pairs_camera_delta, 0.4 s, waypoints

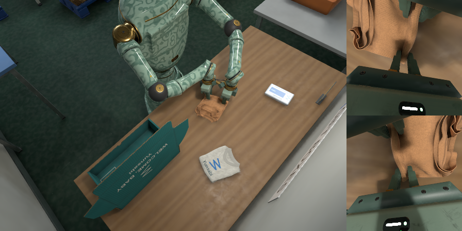R 208 -115 1307, 17 58 80, -43 77 -47, 19. L 292 -86 1285, -4 55 83, 42 -75 52, 19. Base. Camera 1128, -9 -48 -87

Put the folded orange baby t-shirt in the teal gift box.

R: position x=-2 y=+0 z=-4 rotation rx=+1.3 ry=+0.4 rz=-0.9 grip=-5 | L: position x=+0 y=-2 z=-3 rotation rx=+1.4 ry=+0.5 rz=+0.2 grip=-4 | base forward=+0 left=-1 turn_left=+0.0
